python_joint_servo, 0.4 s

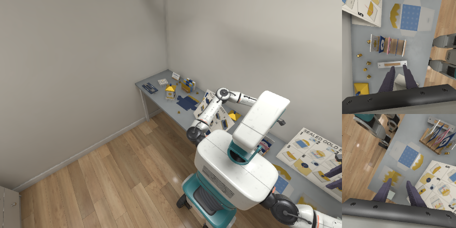R joints 128 68 -105 103 -72 106 -74, 406 -370 1117, 0 0 -100, 94 33 0, 52. L joints 113 12 -106 80 114 -84 -14, 484 29 1038, -1 0 -100, -98 -22 1, 29. Torso joints 384. Base. Camera -361 -50 1909, 43 54 -72, 76 -65 -3
right.servo_j([2.229, 1.181, -1.839, 1.790, -1.258, 1.851, -1.290])
right.gripper.move(0.052)
left.servo_j([1.968, 0.212, -1.855, 1.400, 1.994, -1.463, -0.246])
left.gripper.move(0.029)
torso.move(0.384)
base.move(0.000, 0.000, 0.000)

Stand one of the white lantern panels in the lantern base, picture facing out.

right.servo_j([2.228, 1.183, -1.840, 1.790, -1.258, 1.850, -1.291])
left.servo_j([1.826, 0.013, -1.856, 1.186, 1.912, -1.416, -0.485])
